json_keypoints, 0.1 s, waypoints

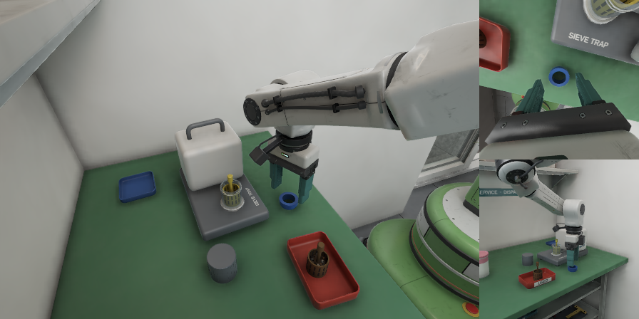R 663 -80 47, 0 1 -100, 47 -88 -1, 63. Base. Camera 885 316 466, -21 -77 -60, -95 30 -5
{"arm": {"points": [663.6, -81.1, 167.4, 643.7, -43.9, 47.7, 683.1, -117.1, 47.2]}, "base": [0.0, 0.0, 0.000]}

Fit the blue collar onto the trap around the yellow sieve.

{"arm": {"points": [662.9, -80.6, 150.2, 644.3, -43.7, 30.1, 682.9, -117.4, 30.4]}, "base": [-0.4, 0.0, 0.000]}
